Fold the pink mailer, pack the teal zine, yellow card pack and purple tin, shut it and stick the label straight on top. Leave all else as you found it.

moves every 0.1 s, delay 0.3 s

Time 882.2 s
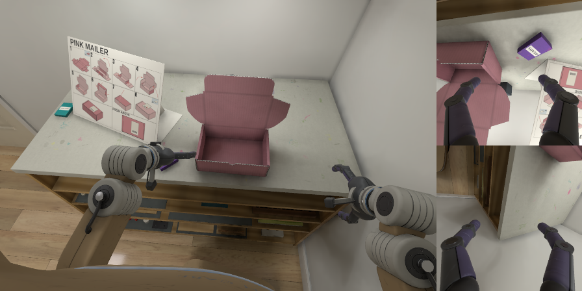C553 R581634313510585552492449585105t500439646i500560647e575608220 L465634347521575563403511520106t500561646i500439647e433608247 E516553

B496525500
B495529500
B494532500
B494535500
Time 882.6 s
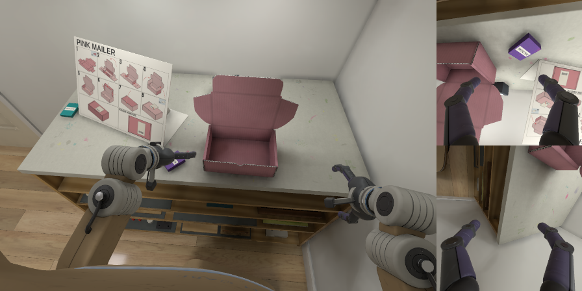C553 R581634313510585552492449585105t500439646i500560647e575608220 L465634347521575563403511520106t500561646i500439647e433608247 E516553

B494539500
B493542500
B492546500
B491548500
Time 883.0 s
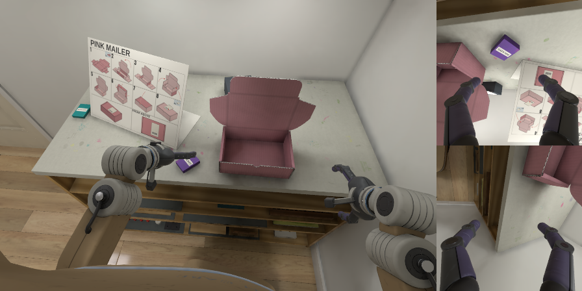C553 R581634313510585552492448585105t500439646i500560647e575608220 L465634347521575563403511520106t500561646i500439647e433608247 E516553

B491550500
B491554501
B490556501
B490558500
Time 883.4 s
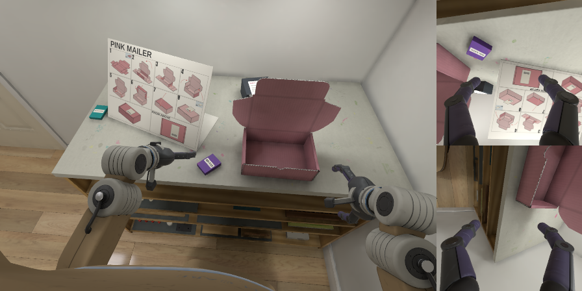C553 R581634313510585552492448585105t500439646i500560647e572608220 L465634347521575563403511520106t500561646i500439647e430608247 E516553

B490562500
B489562500
B489564500
B489567500
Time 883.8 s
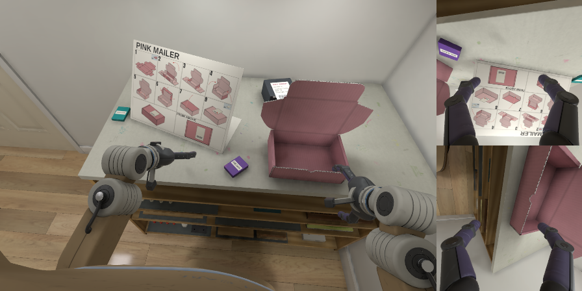C553 R581634313510585552492449585105t500439646i500560647e575608220 L465634347521575563403511520106t500561646i500439647e433608247 E516553

B488568500
B488568500
B488568500
B488570500
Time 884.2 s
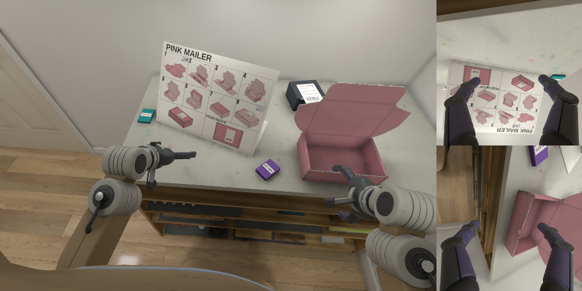C553 R581634313510585552492449585105t500439646i500560647e571608220 L465634347521575563403511520106t500561646i500439647e429608247 E516553

B488570500
B488571500
B488570501
B488569501
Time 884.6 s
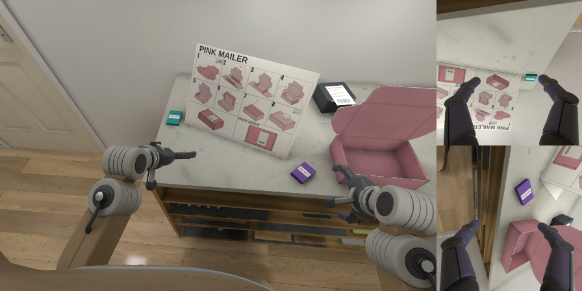C553 R581634313510585552492449585105t500439646i500560647e575608220 L465634347521575563403511520106t500561646i500439647e433608247 E516553

B488570500
B488568500
B488567500
B489565500
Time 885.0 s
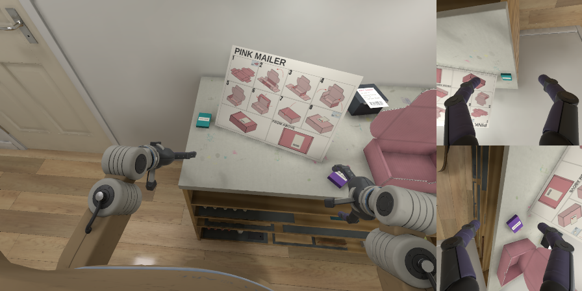C553 R581634313510585552492449585105t500439646i500560647e572608220 L465634347521575563403511520106t500561646i500439647e430608248 E516553

B489564500
B489562500
B489562500
B490558500
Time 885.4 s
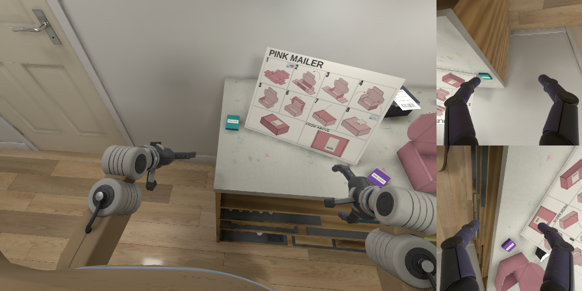C553 R581634313510585552492449585105t500439646i500560647e575608220 L466634347521575563403511520106t500561646i500439647e434608247 E516553

B490557500
B491554500
B491551500
B492547500
